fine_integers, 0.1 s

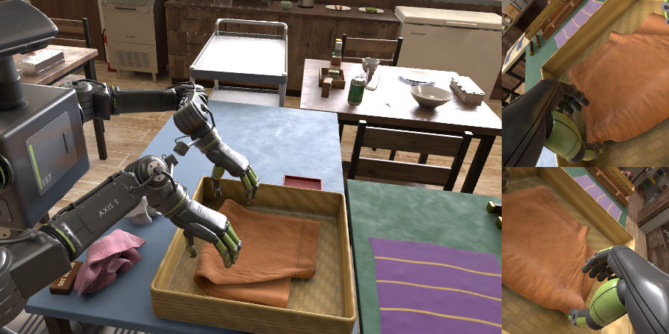R 511 -139 80, 6 0 -100, 99 9 6, 60, tips 14 9 125, 21 85 125, 4 85 125, -12 85 122, -27 87 109. L 516 69 79, 5 0 -100, -99 12 -5, 60, tips 15 -9 125, 21 -85 125, 4 -84 125, -12 -85 122, -28 -88 110. Base. Camera 660 -737 667, -11 85 -52, 99 16 5
51116,-13868,7969,20898,22878,647,6011,1443,942,12457,2124,8454,12532,391,8453,12521,-1238,8515,12165,-2722,8657,10911,51564,6898,7857,-20622,23184,-553,6007,1463,-937,12456,2120,-8450,12507,360,-8439,12515,-1230,-8514,12165,-2789,-8808,10954,0,0,0

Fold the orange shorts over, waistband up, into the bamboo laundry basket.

50799,-14084,11500,21053,23028,366,6163,1455,879,12454,2120,8498,12531,395,8501,12523,-1235,8554,12164,-2750,8840,10907,51251,7105,11455,-20749,23325,-264,6174,1471,-887,12454,2116,-8496,12506,364,-8473,12517,-1226,-8560,12164,-2778,-8890,10956,1,2,-2
